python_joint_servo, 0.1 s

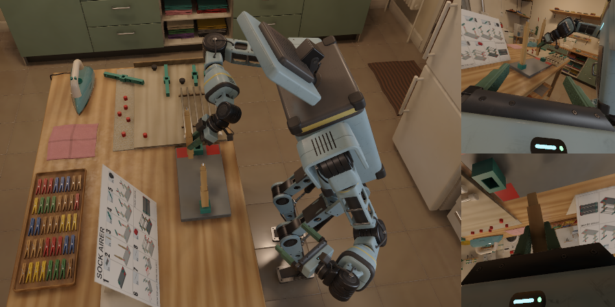R joints 120 22 -103 122 -137 87 -75, 508 -44 151, 71 1 -71, -2 100 0, 26. L joints -5 17 69 119 -46 101 -64, 216 425 184, 56 -83 0, -83 -56 0, 110. Torso joints 418. Base. Camera 518 1078 1384, -10 -65 -76, -99 13 2
right.servo_j([2.101, 0.385, -1.804, 2.127, -2.387, 1.524, -1.313])
right.gripper.move(0.026)
left.servo_j([-0.092, 0.300, 1.203, 2.069, -0.801, 1.755, -1.111])
left.gripper.move(0.110)
torso.move(0.418)
base.move(0.000, 0.000, 0.000)

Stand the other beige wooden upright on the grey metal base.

right.gripper.move(0.000)
base.move(-0.012, -0.022, 0.000)
